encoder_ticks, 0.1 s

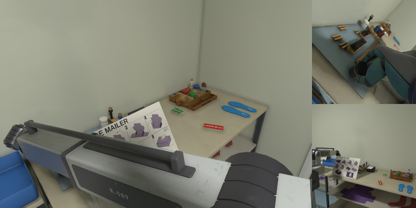R joints -16 79 226 -37 -82 97, 760 83 76, -1 0 -100, 26 -97 0, 40, tips 15 18 122, 24 73 123, 6 73 122, -9 30 74, -17 31 65. Torso joints 706. Base. Camera 2 210 675, 66 -59 -46, -67 -74 -2
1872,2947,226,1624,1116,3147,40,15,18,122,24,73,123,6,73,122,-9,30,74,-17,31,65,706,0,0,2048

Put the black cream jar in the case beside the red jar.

1872,2972,221,1626,1097,3132,25,16,34,118,23,63,121,6,64,121,-9,29,71,-16,30,61,706,0,0,2048
